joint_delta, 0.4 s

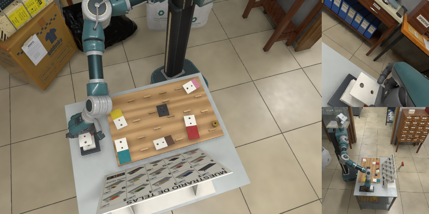R joints 47 94 -76 70 -119 64 -81, 301 -760 71, 0 0 -100, -27 -96 0, 28, tips 16 18 107, 16 77 108, 6 45 63, -10 43 56, -22 42 51. Torso joints 677. Base. Camera 694 -665 946, -35 25 -90, 53 85 3

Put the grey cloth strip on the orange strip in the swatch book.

R497494498495500499508485t500510497i502487496m500500500r500500500l500500500 B500500500
